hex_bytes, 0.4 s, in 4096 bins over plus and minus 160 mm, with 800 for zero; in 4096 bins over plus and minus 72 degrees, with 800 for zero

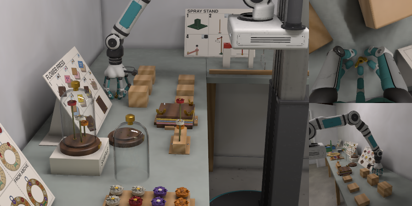R -184 714 2010, 0 100 0, -99 -1 -17, 42, tips 0 -29 147, 28 -9 147, 17 24 147, -17 23 147, -27 -9 147. Base. Camera 730, -1 35 94, 100 1 0

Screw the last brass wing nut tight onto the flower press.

800800800800800800DBE80088C80077882A8017A67907FF85079380087A82A801800800800
